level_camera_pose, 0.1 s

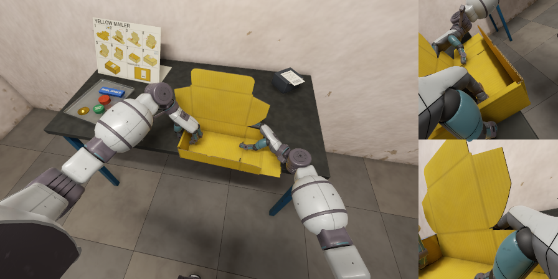R 156 704 520, -83 49 26, 3 -42 91, 59, tips 23 19 153, 30 98 155, 5 98 154. L -101 711 512, -9 100 3, -97 -9 22, 18, tips 22 -41 152, 30 -79 154, 6 -81 154. Base. Head 11 54. Camera 1518, 0 81 58, 100 0 0
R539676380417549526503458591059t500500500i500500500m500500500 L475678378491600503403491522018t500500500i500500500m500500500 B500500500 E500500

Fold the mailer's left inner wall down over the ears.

R539678380418551527502456590069t479490497i500499500 L475678378491600503403491522000t503472489i500518494m500511497
